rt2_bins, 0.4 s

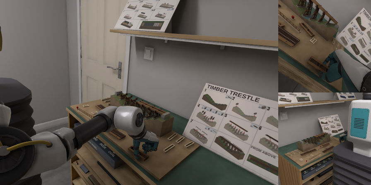R 404 -433 28, -1 0 -100, 100 -3 -1, 15, tips 15 25 125, 15 68 126, 6 43 74, -10 40 66, -22 39 60. Base. Camera -37 -742 462, 74 59 -32, 65 -76 9

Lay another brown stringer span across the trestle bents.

0 128 128 129 128 128 128 255 129 140 125 129 118 125 128 128 124 128 128 124 128 128 124 128 128 128
